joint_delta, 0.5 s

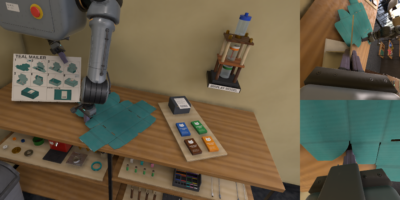R joints -35 8 -31 93 7 -50 42, 118 -65 14, 7 17 -98, -31 -93 -18, 0. L joints 38 53 -63 89 -69 18 -132, 362 208 243, -26 -67 -70, -83 -22 52, 10. Torso joints 681. Base. Camera -681 -597 836, 81 16 -57, 26 -96 10

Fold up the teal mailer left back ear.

R500502501499501497499501 L499506502507507493492490 B500500500
